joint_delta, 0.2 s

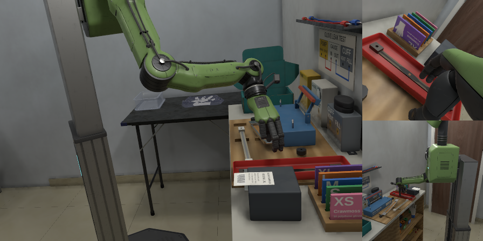R joints -4 38 88 -94 110, 352 -515 938, 6 -5 -100, -34 -94 3, 61, tips 15 11 124, 23 87 126, 6 87 125, -10 40 66. Torso joints 905. Base. Camera -188 -1217 1317, 34 89 -31, 91 -39 -12

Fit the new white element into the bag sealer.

R458502561527454479t500512500i500489500m500488500r500501500 B500500500
